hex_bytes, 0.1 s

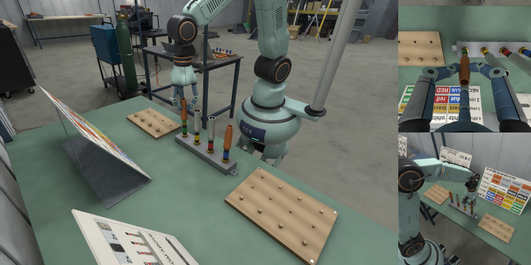R -52 328 663, -1 100 0, 27 0 -96, 18, tips 0 -18 146, 15 8 146, -14 8 146. Base. Camera 496, 1 56 83, 100 -2 0

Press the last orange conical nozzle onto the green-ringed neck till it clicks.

7FE80181D800800800FAF800800800800800800800800800800800800
